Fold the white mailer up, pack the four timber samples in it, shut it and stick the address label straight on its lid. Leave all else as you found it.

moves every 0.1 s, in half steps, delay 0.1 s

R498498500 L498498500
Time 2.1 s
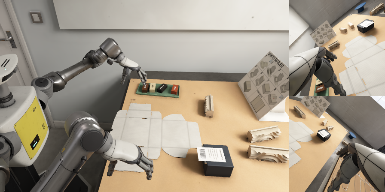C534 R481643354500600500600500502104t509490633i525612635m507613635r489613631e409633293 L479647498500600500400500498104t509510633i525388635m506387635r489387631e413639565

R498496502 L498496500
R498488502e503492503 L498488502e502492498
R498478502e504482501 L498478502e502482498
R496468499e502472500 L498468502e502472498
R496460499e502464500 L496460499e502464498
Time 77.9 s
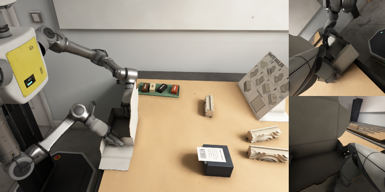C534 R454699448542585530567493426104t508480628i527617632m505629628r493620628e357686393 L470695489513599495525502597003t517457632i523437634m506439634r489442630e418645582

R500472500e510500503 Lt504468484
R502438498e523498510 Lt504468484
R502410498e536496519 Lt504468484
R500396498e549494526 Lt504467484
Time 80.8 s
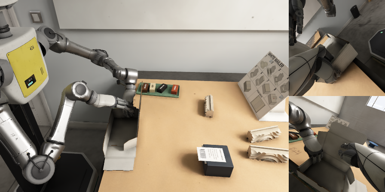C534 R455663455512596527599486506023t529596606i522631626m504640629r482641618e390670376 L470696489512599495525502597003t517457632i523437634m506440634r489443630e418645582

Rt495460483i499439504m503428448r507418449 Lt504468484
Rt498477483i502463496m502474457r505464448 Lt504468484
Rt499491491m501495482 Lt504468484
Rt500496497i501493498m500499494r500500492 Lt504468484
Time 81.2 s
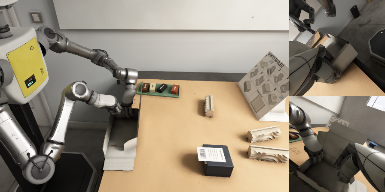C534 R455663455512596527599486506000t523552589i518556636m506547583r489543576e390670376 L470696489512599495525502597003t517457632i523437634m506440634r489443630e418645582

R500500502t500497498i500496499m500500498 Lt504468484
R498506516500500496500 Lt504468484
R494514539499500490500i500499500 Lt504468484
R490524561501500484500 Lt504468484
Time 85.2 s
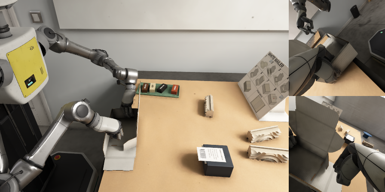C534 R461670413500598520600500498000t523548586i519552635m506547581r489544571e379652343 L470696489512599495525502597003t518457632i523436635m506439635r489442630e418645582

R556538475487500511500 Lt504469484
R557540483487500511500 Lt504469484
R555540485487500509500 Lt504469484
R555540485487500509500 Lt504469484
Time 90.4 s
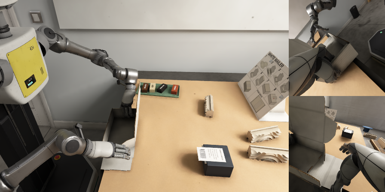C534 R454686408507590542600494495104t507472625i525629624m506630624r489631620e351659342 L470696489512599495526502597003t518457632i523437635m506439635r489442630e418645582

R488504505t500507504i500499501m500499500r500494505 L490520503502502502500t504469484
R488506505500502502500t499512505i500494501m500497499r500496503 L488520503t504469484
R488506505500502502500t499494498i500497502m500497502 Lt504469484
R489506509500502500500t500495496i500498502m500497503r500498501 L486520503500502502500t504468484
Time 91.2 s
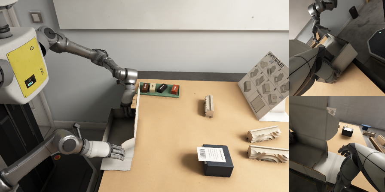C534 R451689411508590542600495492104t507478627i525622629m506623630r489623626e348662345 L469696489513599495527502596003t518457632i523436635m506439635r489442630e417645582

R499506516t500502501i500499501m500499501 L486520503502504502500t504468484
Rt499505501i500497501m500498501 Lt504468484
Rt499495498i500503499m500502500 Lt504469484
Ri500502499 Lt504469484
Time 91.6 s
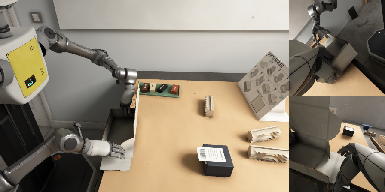C534 R451690413508590542600495492104t508485629i525619631m506621630r489622626e348664347 L469696489513599495528501596003t518457632i523436635m506439635r489442630e417645582

Lt504468484
R500500504 Lt504468484
R503502512 Lt504468484
R508506521 Lt504468484
R510508525500498498500 Lt504468484
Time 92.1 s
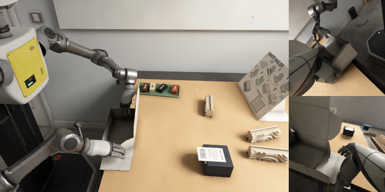C534 R451691415508590542600495492104t508481628i525621630m506622630r489622626e350665349 L469696489513599495528501596003t518457632i523436635m506439635r489442630e417645582

R510508525 Lt504468484
R508506523 Lt504469484
R510504523500498500500 Lt504468484
R512502521 Lt504468484
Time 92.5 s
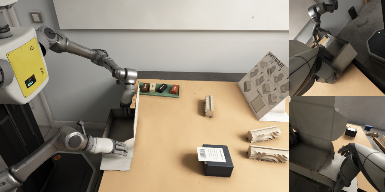C534 R454692420508590542600495493104t508481628i525621630m506622630r489622626e353668352 L469696489513599495528501596003t518457632i523436635m506439635r489442630e417645582

R512500521 Lt504468484
R512498519 Lt504468484
R512498517 Lt504469484
R507498511 Lt504469484
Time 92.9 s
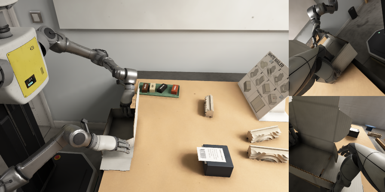C534 R456693423507590542600495494104t508481628i525621630m506622630r489622626e357669355 L469696489513599495528501596003t518457632i523436635m506439635r489442630e417645582

Lt504468484
Lt504468484
Lt504468484
Ri500498501m500498501r500497502 Lt504469484
R502500502i500494503m500494503r500493504 Lt504469484
Ri500491505m500491505r500491505 Lt504469484
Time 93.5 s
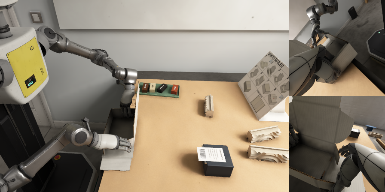C534 R457692424507590542600495494104t508481628i525620630m506621631r489621627e357670355 L469696489513599495528501596003t518457632i523436635m506439635r489442630e417645582

R504498504i500490505m500490504r500490503 Lt504468484
R504496504i500489503m500489502r500489501 Lt504468484
R503496506i500489501m500489500r500489500 Lt504468484
R503494506i500490500m500495500r500495500 Lt504469484
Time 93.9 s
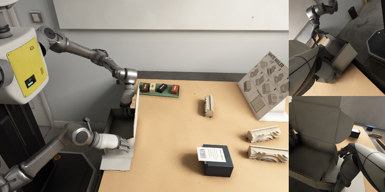C534 R458692425507590542600495494104t508481628i525607636m506607635r489607631e358670356 L469696489513599495528501596003t518457632i523436635m506439635r489442630e417645582

R503496508i500497499m500495500r500496500 Lt504469484
R503496510i500501500m500499500r500496500 Lt504468484
R503498510t500508502i500498500m500498500r500495500 Lt504468484
R503498512t500508503m500498500r500496500 Lt504468484
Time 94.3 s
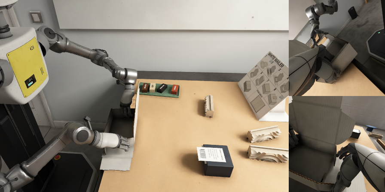C534 R459692426507590542600495494104t508480627i524602635m506602635r489600631e359670357 L469696489513599495528501596003t518457632i523436635m506439635r489442630e417645582

R503500512t500507502 Lt504469484
R503500514t499505502i500497501m500497500r500498500e513502505 Lt504468484
R503498516t499506502i500496501m500497500r500497500e513502507 Lt504468484
R505498516t499507502i500496500e513504511 Lt504468484
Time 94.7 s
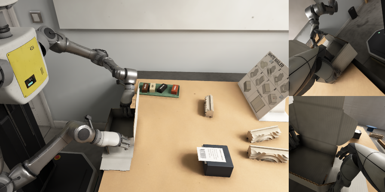C534 R459692428507590542600495494095t509488630i524598636m506599635r489597631e361671358 L469696489513599495528501596003t518457632i523436635m506439635r489442630e417645582

R506498520t499507502i500496500m500497500e511506515 Lt504468484
R504500524t499508502i501495500m500497500r500498500e514510519 Lt504468484
R503502532t499509502r500505500e514512525 Lt504468484
R502504538t500515504 Lt504468484
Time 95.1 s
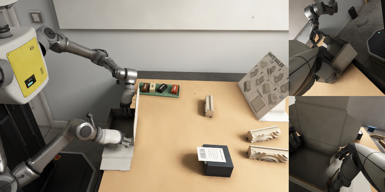C534 R460691432507590542600495494083t509494633i524592636m506595635r489594631e364672361 L469696489513599495528501596003t518457632i523436635m506439635r489442630e417645582

R502502542t500516503i500498500 Lt504468484
R502502544t499513502m500499500 L492520503t504468484
R502500542t499508500i500498500 Lt504468484
R501500536t498505500 Lt504468484
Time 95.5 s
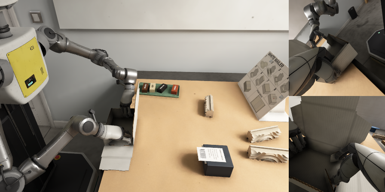C534 R461692440507590542600495494064t512511637i524590636m506593635r489600631e367675368 L469696489513599495528501596003t518457632i523436635m506439635r489442630e417645582

R500500524t498499500i500501500m501501500 Lt504468484
R499500510t497494499i500504500m501503500 Lt504469484
R497498494t497490499i500505500 Lt504469484
R498496478t497491499i500504500m500504500 Lt504469484
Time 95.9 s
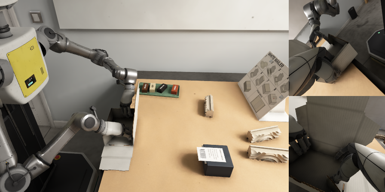C534 R461692444507590542600495494066t512511636i524591636m506594635r489600631e367676370 L469696489513599495528501596003t518457632i523436635m506439635r489442630e417645582

R497496464t498498500i501500500m500501500 Lt504469484
R498498454t499510500i500494500m500498500 Lt504469484
R497496448t499520500i499489500m500495500 Lt504468484
R497494444t499518499 Lt504468484
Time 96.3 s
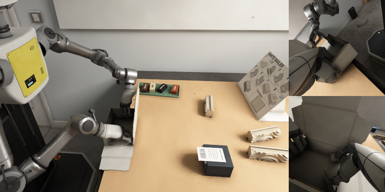C534 R461691436507590542600495494064t512512636i525589636m507594635r489600631e364673363 L469696489513599495528501596003t518457632i523436635m506439635r489442630e417645582

R496490438t498511499e483472449 Lt504468484
R494486436t498503497i500503500m500502500e483468445 Lt504469484
R494480436t500496498i501498499m500490500r500483500e483466447 Lt504469484
R496478438t499492498i501501499m500493500r500485500e485466451 Lt504468484
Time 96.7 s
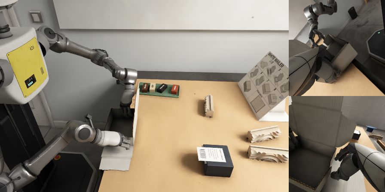C534 R460689423508590542600494494047t514525635i524585636m506591635r489599631e360667352 L469696489513599495528501596003t518457632i523436635m506439635r489442630e417645582

R498482456t498489500i501504500m500498500r500493500e491474465 L492520503500500502500t504468484
R498490482t498489500i500509500m500507500r500505500e499488486 Lt504468484
Rt498489500i500510500m500510500r500509500e502496498 Lt504468484
Rt498489500i500510500m500511500r500510500 Lt504468484
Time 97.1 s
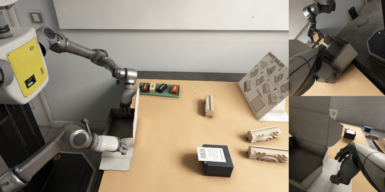C534 R459686416507590542600494494061t512513634i525590636m507589635r489590631e359664348 L469696489512599495528502596003t518457632i523436635m506439635r489442630e417645583

Rt499492500i500508500m500509500r500508500 Lt504468484
Rt499495500m500505500r500505500 L500500500500500500500t504468484
Lt504468484
Lt504469483
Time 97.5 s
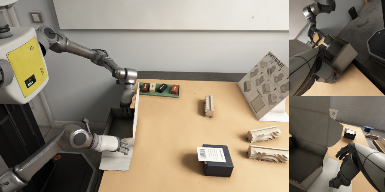C534 R460686416507590542600495494080t511503634i525599636m507599635r489599631e359664348 L469695489512599495528502596003t518456632i523436635m506439635r489442631e417645582

Lt504469483
Lt504469483
R498496496 L494506503t504469484
R497490486 L490514503500502500500t504469484i499521491
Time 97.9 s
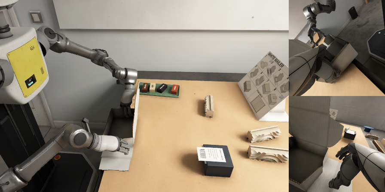C534 R460686416507590542600495494081t511502634i525599636m507599635r489600631e359663348 L469695489513599494528502596003t518456632i523436635m506439635r489442631e417645583

R496488480 L488520505500502502500t504469484
L488522505t504469484
R500498496 Lt504469483i497520491
Lt504469483i496520491
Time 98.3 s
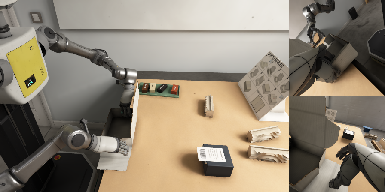C534 R459685413508590542600494494081t511502634i525599636m507599635r489600631e358661346 L468696489513599494528502596003t518457632i526436635m506439635r489441631e417645583

Lt504469483
Lt504469484
R498498502 Lt504469484
Re501508508 Lt504469484
R500496504e495526529 Lt504469484
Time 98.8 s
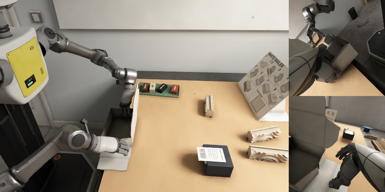C534 R459684413507590542600494494081t511502634i525599636m507599635r489600631e358662346 L468696489513599494528502596003t518456632i523436635m506439635r489441630e417645583

R500494504e489544551 Lt504469484
R496496502e484550562 Lt504469484
R494500499e486538547 Lt504469484
Re494518525 Lt504469484
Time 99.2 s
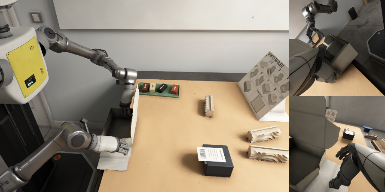C534 R459684413507590543600494494081t511502634i525599636m507599635r489600631e355670356 L468696489513599494528502596003t518456632i523436635m506439635r489441630e417645583

Lt504469484
Lt504469484
Lt504469484
R498498500500498496500i500499500m500498500r500499500 Lt504469484
R483494492497484484500t501504500i500495500m500495500r500495500 Lt504469484
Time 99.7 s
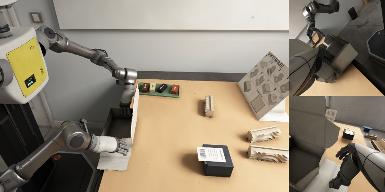C534 R459684413508590542600494494081t511502634i525599636m507599635r489600631e354671357 L468696489513599494528502596003t518456632i523436635m506439635r489441630e417645583

R466492479491468473500t501507500i500492500m500492500r500492500 Lt504469484
R455490472491458465500t502510500i500490500m500490500r500490500 Lt504469484
R453490470490454463500t502510500i500490500m500489500r500490500 Lt504469484
R453492470490454461500t502510500i500489500m500489500r500489500 Lt504469484
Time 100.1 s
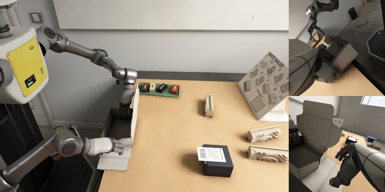C534 R452682408516590540595475518063t512511634i525589636m507589635r489590631e341661344 L468696489513599494528502596003t518456632i523436635m506439635r489441630e417645583

R457498470490454463500t502510500i500490500m500495500r500490500 Lt504469484
R465512471489454465500t501508500i500495500m500495500r500495500 Lt504469484
R473528472489456469500t500503500i500497500m500496500r500497500 Lt504469484
R482536478491464473500t500503500 Lt504469484
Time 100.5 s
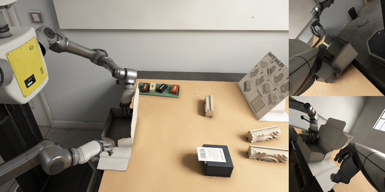C534 R444683403527588539574455550042t514522634i525579636m507580635r489580632e338637326 L468696489513599494528502596003t518456632i523436635m506439635r489441630e417645583

R490538477492472479500t500507499i500494499m500498499 Lt504469484
R496536480493484489500t500501500i500499500m500499500 Lt504469484
R499532484496494496500t500499500i500501500 Lt504469484
R496530496 Lt504469484
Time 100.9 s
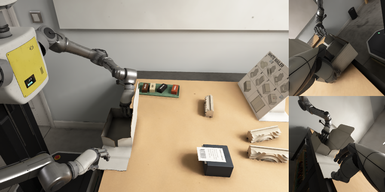C534 R443691398532586539558449564035t514525634i525576635m507577635r489578632e352617318 L468696489513599494528502596003t518456632i523436635m506439635r489442630e417645583

R498528500 Lt504469484
R498530504500500500500 Lt504469484
R500528504 Lt504469484
R500518502 Lt504469484
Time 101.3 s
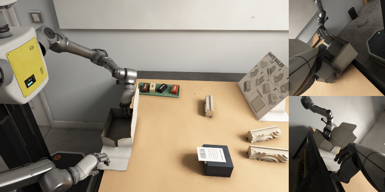C534 R442698398532586540557449564038t514524634i525578635m507577635r489578632e356618319 L468696489513599494528502596003t518456632i523436635m506439635r489442630e417645583

Lt504469484
Lt504469484
Lt504469484
R498498502 Lt504469484
Lt504469484
R501498508 Lt504469484
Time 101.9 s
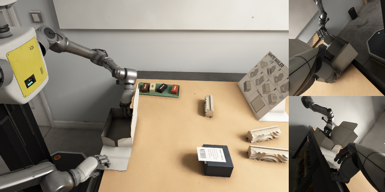C534 R443699398532586540557449564038t514524634i525578635m507577635r489578632e356618319 L468696489513599494528502596003t518456632i523436635m506439635r489442630e417645583

R502500518 Lt504469484
R500500526 Lt504469484
R500498526 Lt504469484
R500494522 Lt504469484
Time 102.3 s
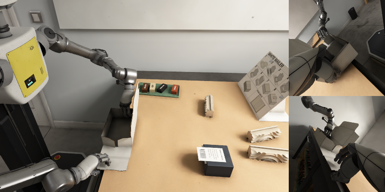C534 R443699401532586540557449564038t514523634i525578635m507577635r489578632e352626321 L468696489513599494528502596003t518456632i523436635m506439635r489442630e417645583

R502488518 Lt504469484
R501478512t500501500 Lt504469484
R501468508500500502500 Lt504469484
R501458506500500504500 Lt504469484
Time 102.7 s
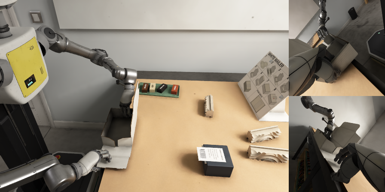C534 R443696404532586540557449564038t514523634i525578635m507577635r489578632e348630322 L468696489513599494528502596003t518456632i523436635m506439635r489442630e417645583

R501448510501500506500e484508501 Lt504469484
R501440516e484514505 Lt504469484
R502436526500500504500t500502500 Lt504469484
R506436538500500504500 Lt504468484
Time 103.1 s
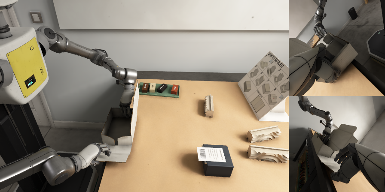C534 R443685406529587540559451564038t514523634i525578635m507577635r489578632e345632323 L468696490513599494528502596003t518457632i523436634m506439635r489442630e417645583

R506438548501500506500 Lt504468484
R505440556 Lt504468484
R506448564 Lt504468483
R506462570 Lt504467483
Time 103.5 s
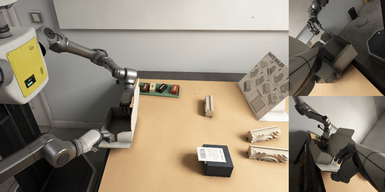C534 R444673416526588540560453564038t514523634i525578635m507577635r489578632e348642328 L468696490512599494528502596004t517458633i523437634m506440634r489444629e416645583

R507476572 Lt504466482
R507488572t500503500 Lt504465482
R505494572 Lt504464482
R505498572 Lt504464482
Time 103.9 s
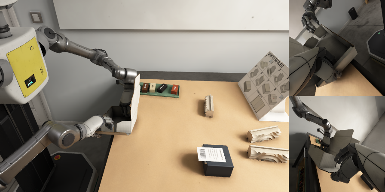C534 R446668431526588540560453564039t514522634i525578635m507577635r489578632e355655339 L468696490512599493528503596005t517461633i523439633m506441633r489445629e416645583

R505504570 Lt504464482
R504514566t501506499 Lt504464482
R502526560t502510499 Lt504464482
R502526546t502514499 Lt504464482
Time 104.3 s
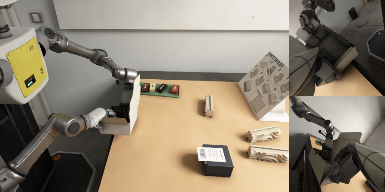C534 R447670444526588539560453565046t513515635i525578635m507577635r489578632e360665351 L468696490512599494528503596004t517461633i523440633m506441633r489445629e416645583

R503520528t503520498 Lt504464482
R503504506t505528498 Lt505464482
R500478482t501512500i500496500m500498500r500497500 Lt505463482i499515494
R500466456t500507500r500499500 Lt505463482
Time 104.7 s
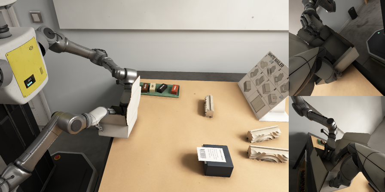C534 R446671446526589539561454565051t512510635i525577635m507577635r489578632e361665350 L468696490512599494528502596004t517461633i523441633m506442633r489445629e417645583

R496468432t499499499i500497499m500498499r500499500 Lt505463482
R492482416t500506499i500492499m500492499r500499500e461436429 Lt505464481
R490496415t500507499 Lt504464482
R491506423t500508500i500493500m500494500r500498500 Lt504464482
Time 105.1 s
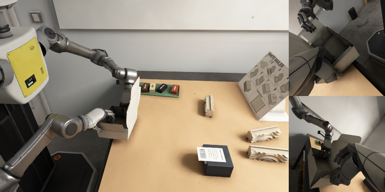C534 R446665432526588540560453564039t513516634i525570635m507571635r489576631e354652336 L468696490512599494528502596003t517460633i523440633m506441634r489443630e417645583

R494512432t501507500i500509501m500508501r500502500 Lt504465482
R496510452t501506501 Lt504466482
R498506478 Lt504466482
Rt500501500 Lt504466483i498517492r499503499
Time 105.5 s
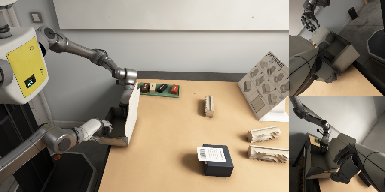C534 R444667419526588540560452564037t514523634i525576635m507576635r489578632e348642328 L468696490512599494528502596003t517459632i524439634m506440634r489441630e417645583

Lt504466483
Lt504467483
Lt504467483
Lt504467483
R498500504 Lt504467483
Lt504467483
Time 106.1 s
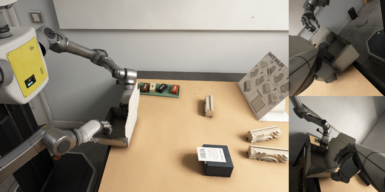C534 R444668419526588540560453564038t514523634i525577636m507577636r489578632e348642329 L468696490512599494529502596003t517458632i523439634m506440634r488441631e417645583

Lt504467483
Lt504467483
Lt504467483
R500500498t500499500i500502500m500502500r500502500 Lt504467483
R496504478506504503500t499496500i500505500m500505500r500505500 Lt504467483
R492508459513508507500t499492500i500508500m500508500r500508500 Lt504467483
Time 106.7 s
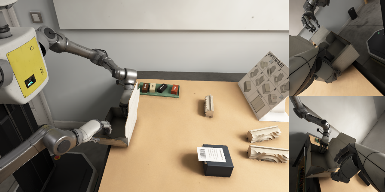C534 R444668419526588541560452564040t514523634i525578636m507579636r489579632e347641328 L468696490512599494529502596003t517458632i523438634m506440634r488441631e417645583

R489510443515508507500t499493500i500507500m500507500r500507500 Lt504467483
R490514441517508508500 Lt504467483
R500524452517504506500i500502500e505418465 Lt504467483
R513536463516502504500e490508503 Lt504467483
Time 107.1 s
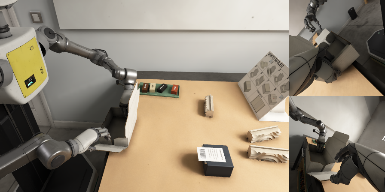C534 R442670407524584549567449554055t513515634i525586636m507586636r489587632e343626320 L468696490513599494529502596003t517458632i522439634m506440634r488441631e417645583

R518542472518498500500e470596545 Lt504467483
R517548488522490496500e478628566 Lt504467483
R521544512519484490500 Lt504467483
R528532540513480485500 Lt504467483
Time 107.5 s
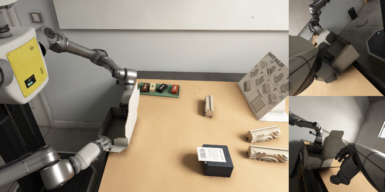C534 R446680403523575561564440549056t513515634i525587636m507587636r489587632e340647332 L468696490513599494529502596003t517458632i522439634m506440634r488441631e417645583

R527520556504476482500 Lt504467483
R526512560502476478500 Lt504467483
R522510558499474472500 Lt504467483
R517512553497472464500 Lt504467483
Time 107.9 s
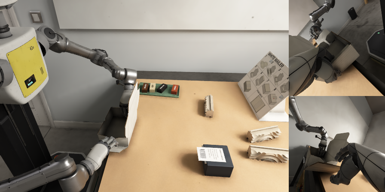C534 R452684414523569569545430555056t513515634i525587636m507587636r489587632e349660343 L468696490512599494529502596003t517458632i522438634m506440634r488441631e417645583

R515512549496470460500 Lt504467483
R517508551494468460500 Lt504467483
R519498554491472467500 Lt504467483
R517490557486480477500e555498513 Lt504467483
